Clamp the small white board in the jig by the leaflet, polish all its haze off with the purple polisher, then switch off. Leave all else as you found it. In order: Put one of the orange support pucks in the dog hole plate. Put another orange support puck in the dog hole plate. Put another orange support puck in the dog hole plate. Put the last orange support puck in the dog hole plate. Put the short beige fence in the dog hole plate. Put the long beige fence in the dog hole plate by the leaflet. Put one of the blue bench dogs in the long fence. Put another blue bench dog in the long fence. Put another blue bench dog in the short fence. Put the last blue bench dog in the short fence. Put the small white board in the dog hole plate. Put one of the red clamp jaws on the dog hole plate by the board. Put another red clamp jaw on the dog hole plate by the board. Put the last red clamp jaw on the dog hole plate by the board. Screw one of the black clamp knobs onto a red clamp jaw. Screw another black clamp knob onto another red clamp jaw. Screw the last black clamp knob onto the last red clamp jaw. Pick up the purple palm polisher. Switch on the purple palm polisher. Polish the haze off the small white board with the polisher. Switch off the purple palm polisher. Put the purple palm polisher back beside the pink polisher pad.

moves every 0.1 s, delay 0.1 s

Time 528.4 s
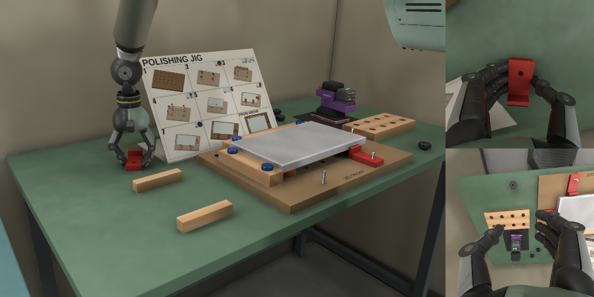C521 R641524517500600500420500441054t500463645i523535646m500534646r477535646e711443499 L446595480501600500401501487034t500527644i523475646m500475646r477474646e472483422

Lt500478492
hold
L501496499
L501482499500499501500
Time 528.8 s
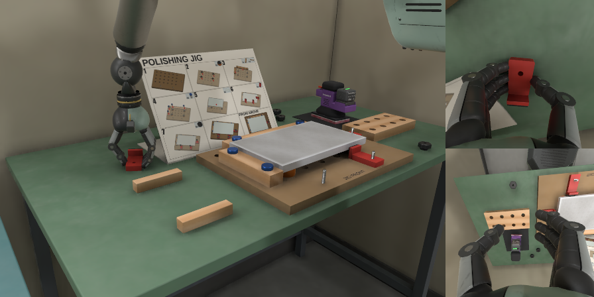C521 R641524517500600500420500441054t500463645i523535646m500534646r477535646e711443499 L446595480501600500401501487034t500527644i523475647m500475646r477475646e472483421

L501466498500498501500
L505453492500495500500
L512451484500493499500e488472473
L523466469500493499500e486480461
